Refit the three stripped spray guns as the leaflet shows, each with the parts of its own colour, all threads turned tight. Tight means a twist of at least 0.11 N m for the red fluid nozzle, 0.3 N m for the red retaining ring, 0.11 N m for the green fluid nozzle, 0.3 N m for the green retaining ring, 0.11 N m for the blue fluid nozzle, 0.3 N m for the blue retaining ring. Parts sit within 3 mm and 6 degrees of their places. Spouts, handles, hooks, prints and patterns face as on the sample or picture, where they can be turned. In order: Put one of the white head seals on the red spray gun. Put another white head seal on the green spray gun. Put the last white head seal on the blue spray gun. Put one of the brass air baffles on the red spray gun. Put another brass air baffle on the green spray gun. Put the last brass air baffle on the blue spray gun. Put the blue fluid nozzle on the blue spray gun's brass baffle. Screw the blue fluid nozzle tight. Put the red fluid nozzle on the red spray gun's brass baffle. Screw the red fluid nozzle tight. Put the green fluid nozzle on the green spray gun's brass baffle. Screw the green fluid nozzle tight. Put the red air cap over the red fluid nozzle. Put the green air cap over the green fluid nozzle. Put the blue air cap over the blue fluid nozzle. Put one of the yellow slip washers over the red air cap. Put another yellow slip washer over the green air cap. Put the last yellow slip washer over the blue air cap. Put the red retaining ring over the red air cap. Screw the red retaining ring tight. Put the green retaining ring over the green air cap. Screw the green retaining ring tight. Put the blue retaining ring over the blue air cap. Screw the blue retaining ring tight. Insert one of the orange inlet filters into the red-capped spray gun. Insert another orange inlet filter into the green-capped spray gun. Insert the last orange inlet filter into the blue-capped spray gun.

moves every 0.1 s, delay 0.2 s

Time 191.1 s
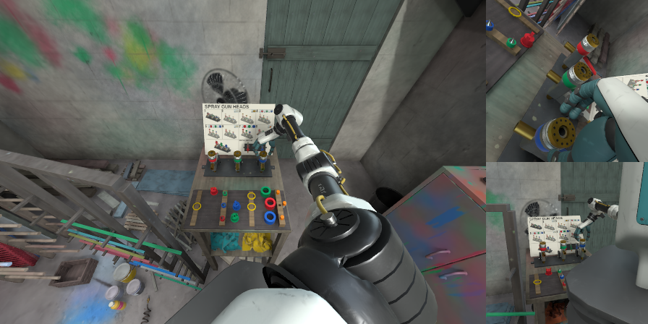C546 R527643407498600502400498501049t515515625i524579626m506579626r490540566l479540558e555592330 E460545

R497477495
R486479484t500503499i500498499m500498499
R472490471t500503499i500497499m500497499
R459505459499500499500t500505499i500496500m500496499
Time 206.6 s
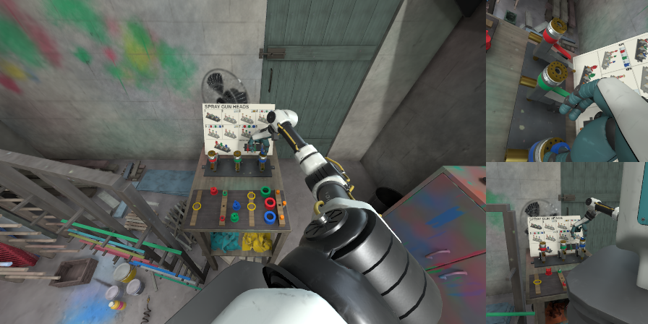C546 R519640408500600500407500537051t520511625i524577626m506577626r490540566l479539559e562597324 E460545

R494499504500496500500t496507500
R495498506500496500500t494508499
R498498507501496500500t492508499
R502498508501495500500t490507499
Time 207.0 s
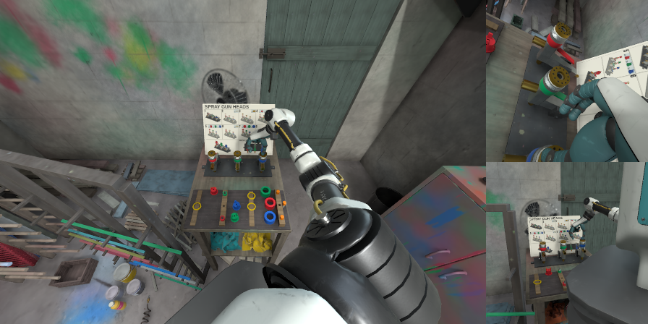C546 R517640409500600499405500532047t524515625i524577625m506577626r490540566l479539559e556597327 E460545

R505499507501495500500t488503499
R507499505500495500500t487498500
R509499500500496499500t490494500
R510499497500496499500t493491501
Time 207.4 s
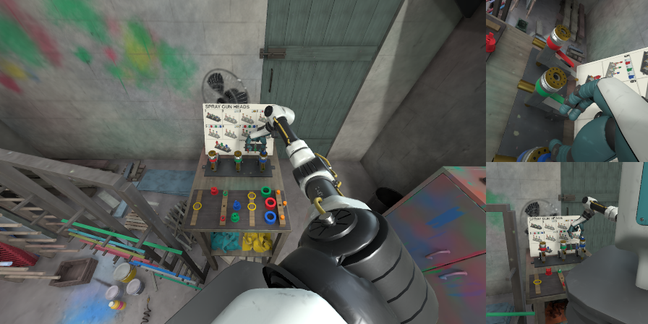C546 R518640412499600500404499526035t515526623i524577625m506577626r490540566l479539559e553595329 E460545

R510498494500496499500t497490501
R508498492500495500500t502491501
R504498490500496500500t505493501
R502498489500496500500t506496501
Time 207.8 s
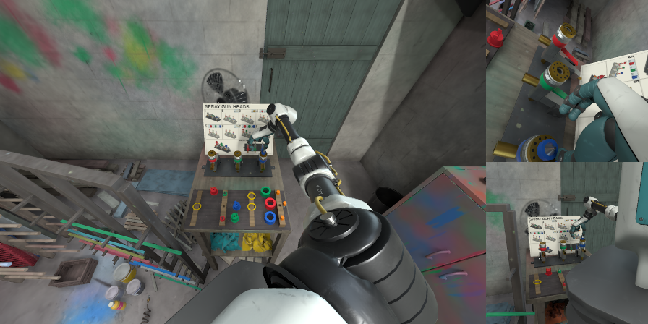C546 R521640410500600500402500521044t507517624i524577626m506577626r490540566l479539559e554594329 E460545

R499498489500496500500t507499501
R496498489500496500500t508502501
R494498491500496500500t507505500
R492498492500496501500t506507500
